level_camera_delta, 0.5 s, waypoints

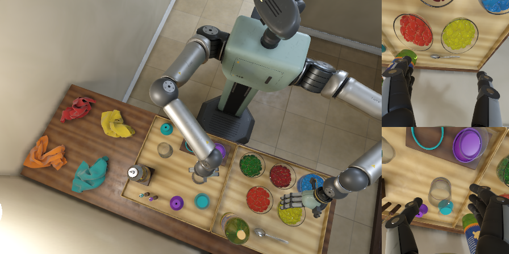R 54 1035 66, 2 100 0, 100 -2 3, 96, tips 0 -57 145, 23 55 146, 0 56 147, -23 56 147. L 471 981 -105, -15 91 -39, 94 0 -35, 126, tips 0 76 145, 23 -74 147, 0 -74 147, -23 -74 147. Base. Camera 1232, -1 96 27, 100 1 0

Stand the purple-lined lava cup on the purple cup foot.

R482484476500501501501t500500500i500500500m500500500r500500500 L500500500 B500500500
